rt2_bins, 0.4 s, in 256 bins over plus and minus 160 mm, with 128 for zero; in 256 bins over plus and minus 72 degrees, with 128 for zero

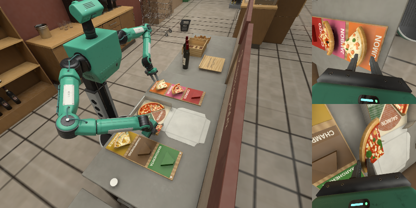R 611 -234 110, 9 38 -92, 19 90 39, 17. L 344 342 86, 42 -1 -91, -91 1 -42, 37. Base. Camera 916 -741 984, -34 62 -71, 90 43 -5

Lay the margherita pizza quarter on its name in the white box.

0 78 203 124 116 132 180 222 128 128 128 128 128 128 169 128 128 128
